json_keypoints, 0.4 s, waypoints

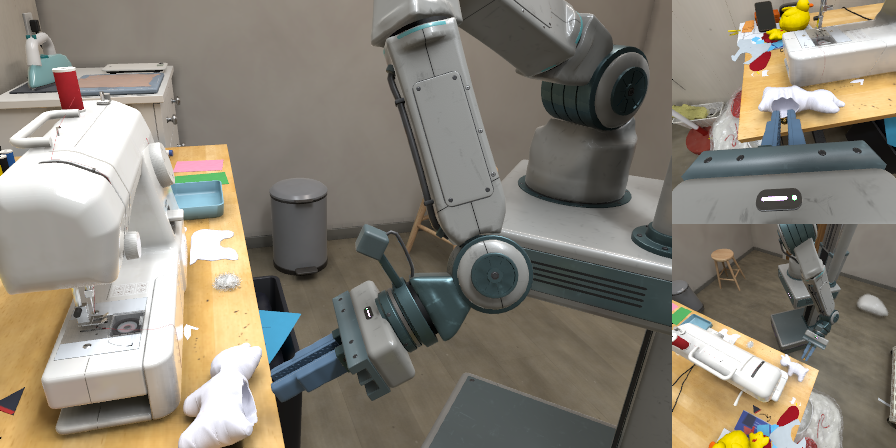R 233 534 55, 68 54 -49, 63 -78 1, 9. Camera -17 852 405, 47 -78 -41, -85 -52 0
{"arm": {"points": [151.5, 468.6, 113.7, 223.9, 545.3, 54.7, 242.4, 522.3, 54.9]}}

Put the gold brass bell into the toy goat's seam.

{"arm": {"points": [164.5, 476.2, 103.9, 237.5, 552.0, 44.7, 254.3, 531.3, 44.9]}}
